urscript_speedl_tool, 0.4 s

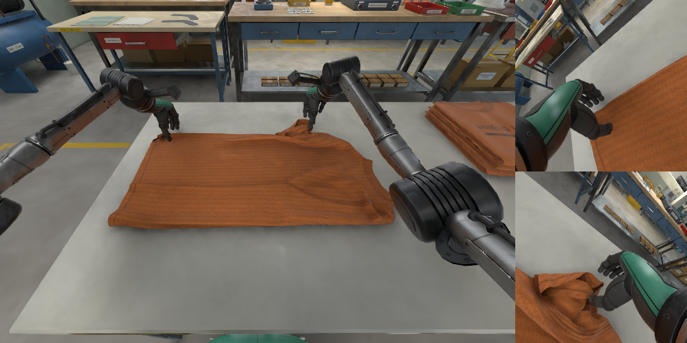R 172 374 581, -2 100 0, 1 0 100, 50, tips 15 14 124, 21 79 125, 4 79 125, -13 80 122, -28 82 109. L -279 391 534, 1 100 -3, 0 -3 -100, 50, tips 15 -15 124, 21 -79 125, 4 -79 125, -13 -80 122, -28 -82 109. Base. Head 0 36. Camera 420, 0 74 67, 100 0 0

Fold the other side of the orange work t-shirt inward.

speedl(in_tool([-0.009, -0.009, 0.048, 0.00, 0.00, 0.00]), a=5) # right
rq_move(122) # right
set_thumb([0.000, 0.000, 0.000]) # right
set_index([0.000, 0.000, 0.000]) # right
set_middle([0.000, 0.000, 0.000]) # right
set_ring([0.000, 0.000, 0.000]) # right
set_little([0.000, 0.000, 0.000]) # right
speedl(in_tool([-0.001, 0.000, 0.018, 0.00, 0.00, -0.01]), a=5) # left
rq_move(122) # left
set_thumb([0.000, 0.000, 0.000]) # left
set_index([0.000, 0.000, 0.000]) # left
set_middle([0.000, 0.000, 0.000]) # left
set_ring([0.000, 0.000, 0.000]) # left
set_little([0.000, 0.000, 0.000]) # left
set_base([0.000, 0.000, 0.000])
set_head([0.00, 0.00])
